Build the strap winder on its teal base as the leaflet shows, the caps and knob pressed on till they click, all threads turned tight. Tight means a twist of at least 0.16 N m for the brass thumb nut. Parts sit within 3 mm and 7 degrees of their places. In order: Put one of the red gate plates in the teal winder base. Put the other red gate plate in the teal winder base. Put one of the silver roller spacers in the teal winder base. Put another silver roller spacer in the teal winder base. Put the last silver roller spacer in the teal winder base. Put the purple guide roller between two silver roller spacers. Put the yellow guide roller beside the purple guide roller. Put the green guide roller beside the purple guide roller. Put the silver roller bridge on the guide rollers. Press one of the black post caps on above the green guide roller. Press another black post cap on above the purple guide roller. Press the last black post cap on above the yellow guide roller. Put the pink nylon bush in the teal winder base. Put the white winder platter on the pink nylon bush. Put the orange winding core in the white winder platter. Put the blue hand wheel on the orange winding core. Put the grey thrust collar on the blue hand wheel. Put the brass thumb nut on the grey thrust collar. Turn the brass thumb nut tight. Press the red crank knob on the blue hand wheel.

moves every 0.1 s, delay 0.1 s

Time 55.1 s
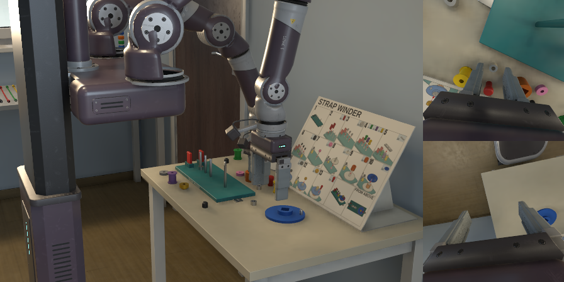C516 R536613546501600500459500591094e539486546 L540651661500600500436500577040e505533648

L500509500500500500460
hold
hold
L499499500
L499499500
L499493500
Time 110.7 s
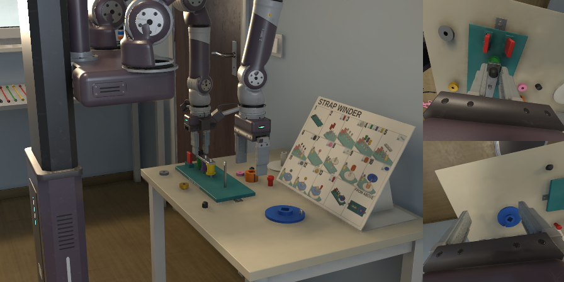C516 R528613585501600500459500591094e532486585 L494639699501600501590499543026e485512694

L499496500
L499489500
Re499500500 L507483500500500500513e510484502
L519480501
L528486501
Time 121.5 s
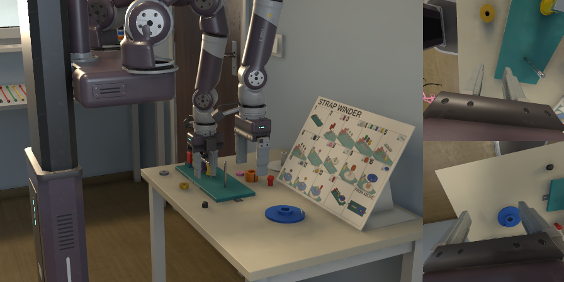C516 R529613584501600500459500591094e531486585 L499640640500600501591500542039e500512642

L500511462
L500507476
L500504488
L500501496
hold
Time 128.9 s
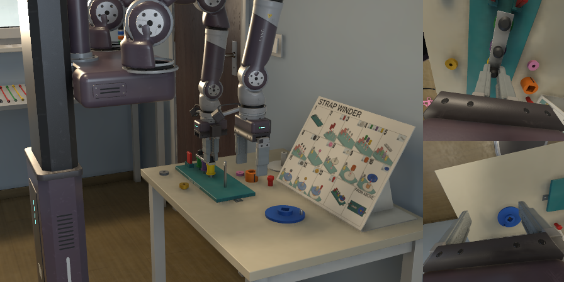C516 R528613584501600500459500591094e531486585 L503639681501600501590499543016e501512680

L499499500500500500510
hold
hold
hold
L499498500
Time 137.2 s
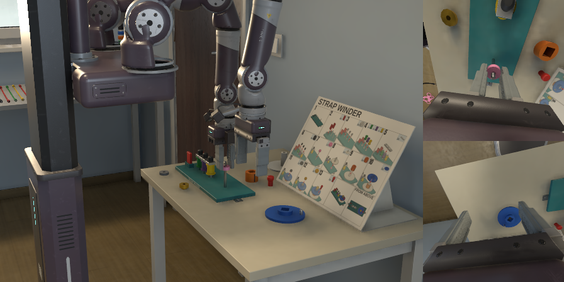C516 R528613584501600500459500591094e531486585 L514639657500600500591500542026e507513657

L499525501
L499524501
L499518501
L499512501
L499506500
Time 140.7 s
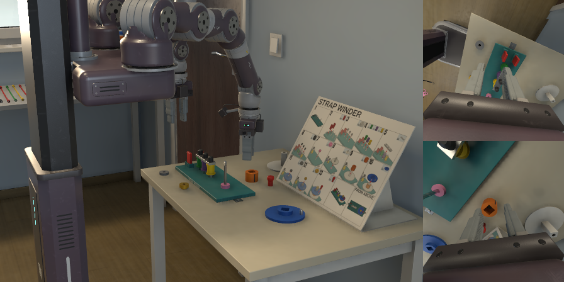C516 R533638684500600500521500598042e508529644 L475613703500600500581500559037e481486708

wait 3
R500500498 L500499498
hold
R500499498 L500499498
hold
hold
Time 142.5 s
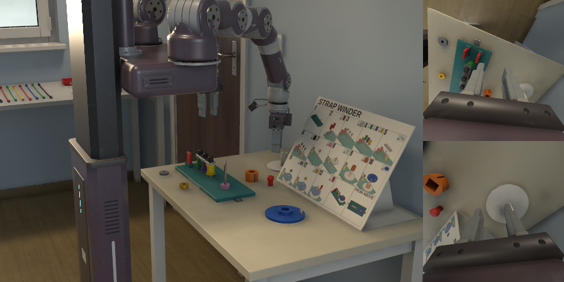C516 R561638708500600500521500598042e533529666 L502613726500600500581500559037e506486729

B525507500
B511503500
hold
hold
hold
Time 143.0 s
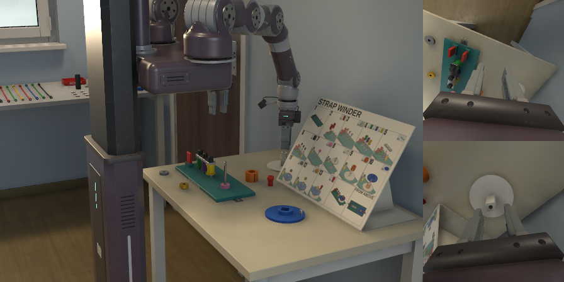C516 R567638714500600500521500598042e542528674 L508612732500600500581500559037e515486737

hold
hold
hold
hold
hold
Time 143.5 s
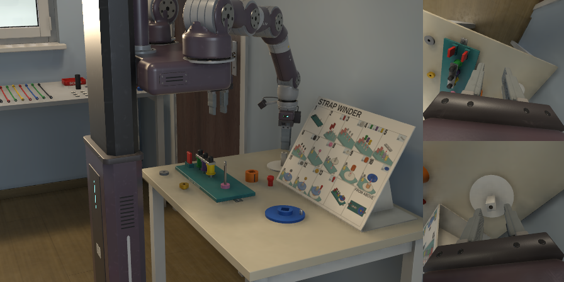C516 R567638714500600500521500598042e542529674 L509613732500600500581500559037e515486737

hold
R498506497500501500500
R497513496500502500500
R497518497500502500500
R498520498
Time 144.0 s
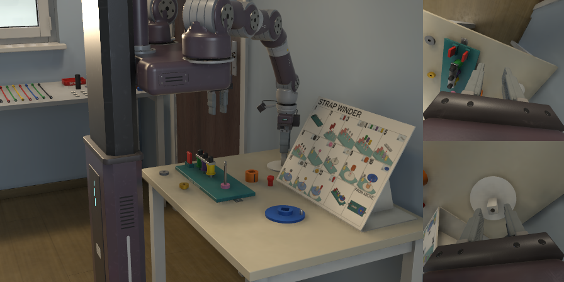C516 R566642713500600500523500597042e542532673 L509613732500600500581500559037e515486737

R499516498
R500510499501500499460
R500504499501500499460
R499501499500500500473
hold
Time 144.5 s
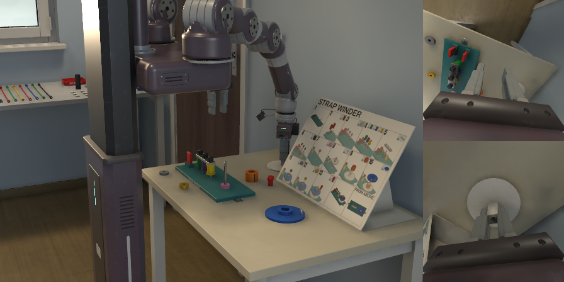C516 R566648713500600500523500597019e541540672 L509613732500600500581500559037e515486737

R499499498
R499492498500499500500
R498482497500497500500
R493469493500493500500
R485459485500488500500
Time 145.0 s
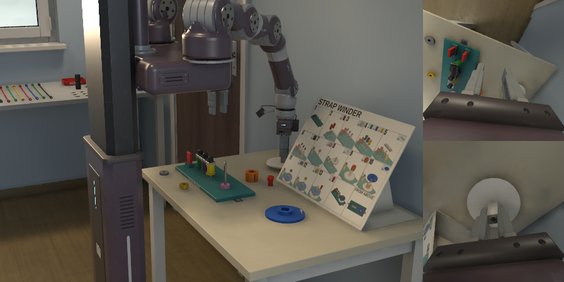C516 R565642712500600500518500598019e541530674 L509613732500600500581500559037e515486737

R476453477500482501500
R472453469499477501500
R476461457499474501500
R483471447499474501500
R494484446499479501500
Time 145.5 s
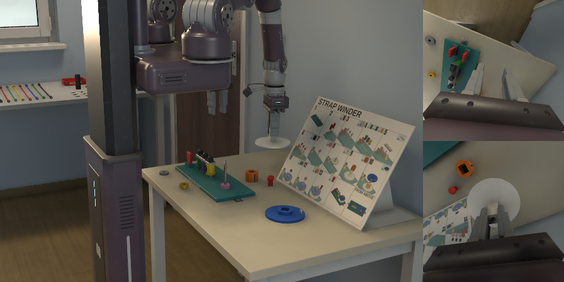C516 R554622696500600501480499598019e539502673 L509613732500600500581500559037e515486737

R502495450499484500500
R505501462499489500500
R504502476499494500500
R502501488
R500500496500499500500
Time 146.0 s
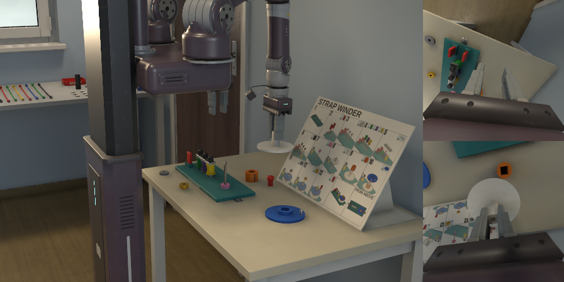C516 R555620676500600500459500591019e546494665 L509613732500600500581500559037e515486737

hold
hold
B499500500
B492500500
B479500500
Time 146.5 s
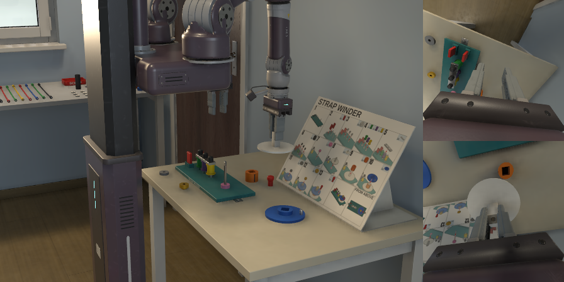C516 R554620676500600500458500591019e545494665 L509613732500600500581500559037e515486737

B464500499
B452500499
B445500499
B443500499
B446500499
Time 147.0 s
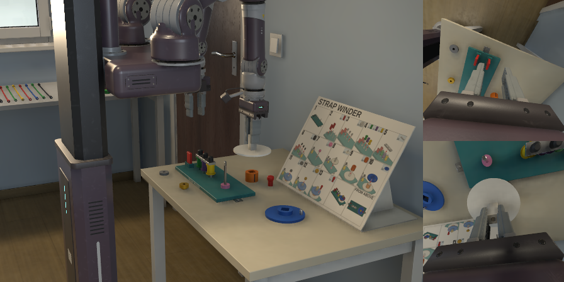C516 R532620665500600500459500591019e527494656 L486612722501600500581499559037e496486728

B453499499
B464499499
B478500500
hold
hold
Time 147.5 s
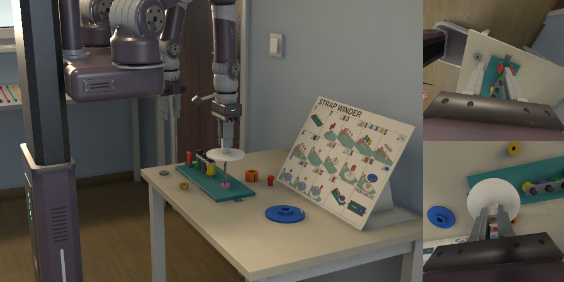C516 R514620656501600500459500591019e506494646 L468612713501600501581499558037e476486718

hold
hold
hold
hold
hold
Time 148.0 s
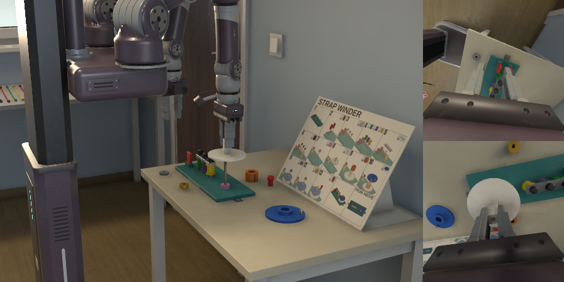C516 R515620657500600500459500591019e506494646 L470613714500600500581500558037e476486719

hold
hold
hold
hold
R498501498
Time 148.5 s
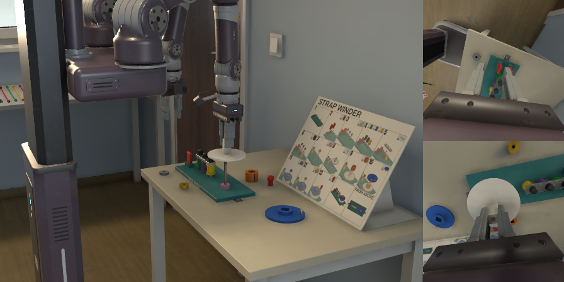C516 R515620657500600500459500591019e506494646 L470613714500600500581500558037e476486718

R498503498
R498504499
R498504499
R498503498
R499503498
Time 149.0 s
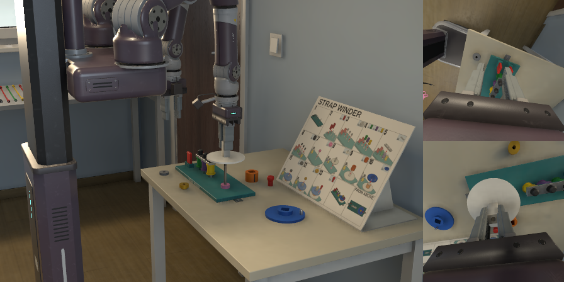C516 R515622657500600500459500591019e506496647 L470613714500600500581500558037e476486718

R499503499
R499504499500500499500
R500504499
R500504499
R499504499
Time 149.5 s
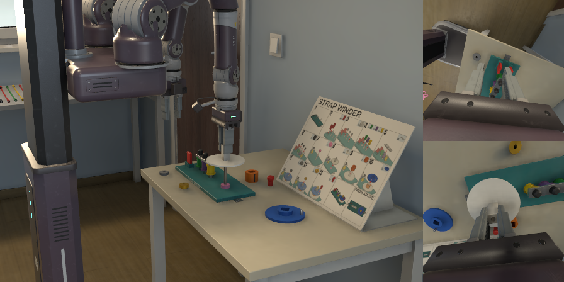C516 R514625657500600500459500591019e507499648 L470613714500600500581500558037e476486719

R499504499
R500504499
R500504499
R500504499
R500504499
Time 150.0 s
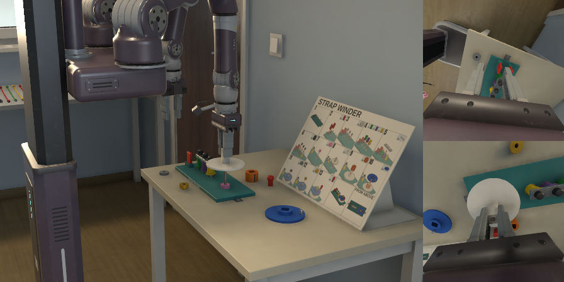C516 R514628657501600500459500591019e507501648 L470613714500600500581500558037e476486719

hold
hold
hold
hold
R499500499
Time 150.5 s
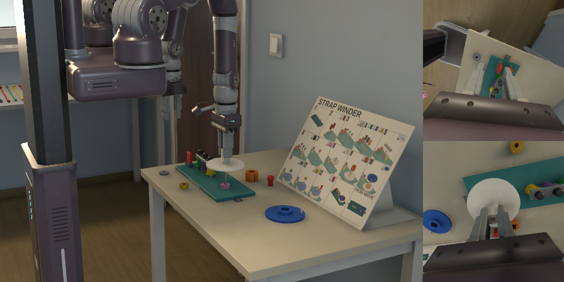C516 R514628657501600500459500591019e507501648 L470613714500600500581500558037e476486719

R499499499
R499500499
R499502498
hold
hold
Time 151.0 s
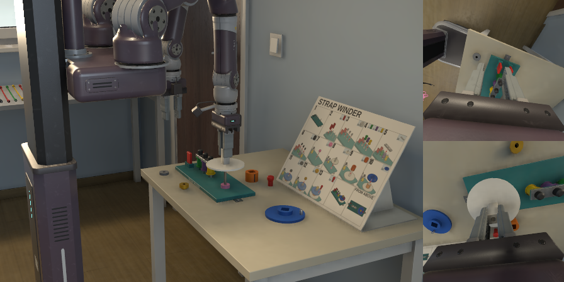C516 R514628657501600500459500591019e507501648 L470613714500600500581500558037e476486718

hold
hold
R499500498
R499499498
R499500498
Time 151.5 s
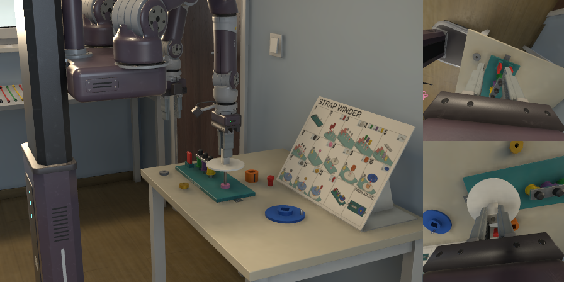C516 R514628657501600500459500591019e507501648 L470613714500600500581500558037e476486719

R499502498
hold
hold
R499503499
R499509499
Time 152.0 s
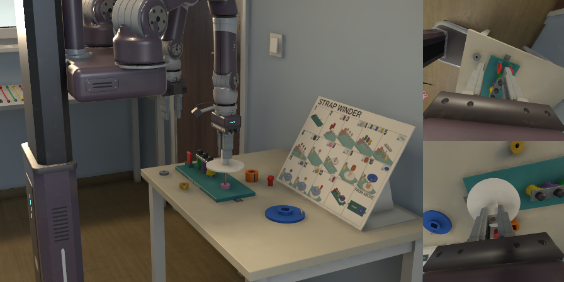C516 R514629657501600500459500591019e507502648 L470613714500600500581500558037e476486718

R500514499
R500518499
R499520499
R499519499
R500515499
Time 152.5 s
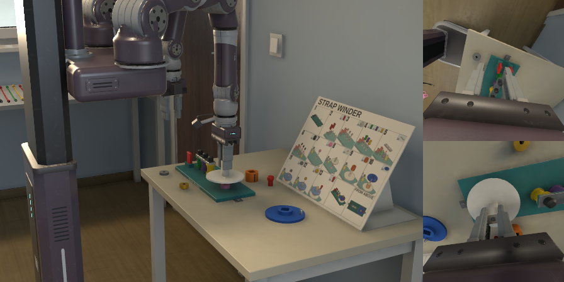C516 R514639657500600500459500591019e507513649 L470613714500600500581500558037e476486718

R500510499
R500506499
R499503499500500500510
hold
hold
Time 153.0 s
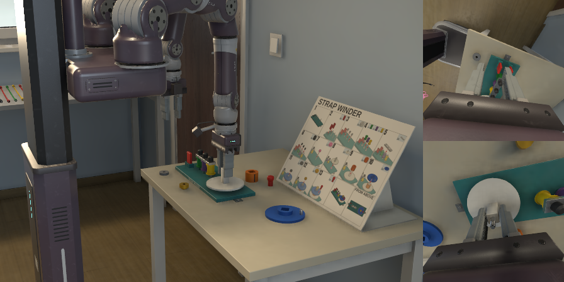C516 R514643657500600500459500591029e507516649 L470613714500600500581500558037e476486718

hold
hold
R500492499
R502483500501500500535
R508476507
R515473516
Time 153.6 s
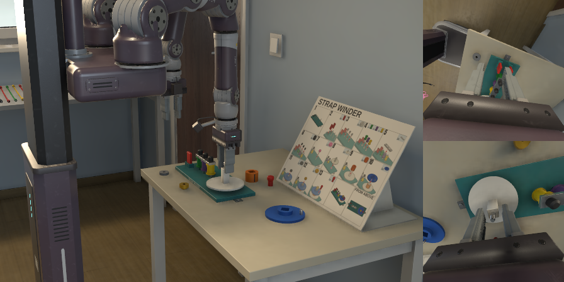C516 R516637659501600501459500591064e508510649 L470613714500600500581500558037e476486719

R525488528
R535508538
R535518538500499500500
R530520532
R522516523
